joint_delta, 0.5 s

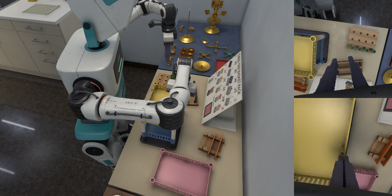R joints 95 16 -98 96 -85 95 5, 414 -70 202, -6 -19 -98, 96 -27 0, 2. L joints 101 54 -79 120 105 -104 68, 369 220 323, 0 1 -100, 0 100 1, 30. Torso joints 381. Base. Camera 316 -692 969, -6 68 -73, 100 3 -5

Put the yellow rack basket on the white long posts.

R497501499500498497499525 B500500500
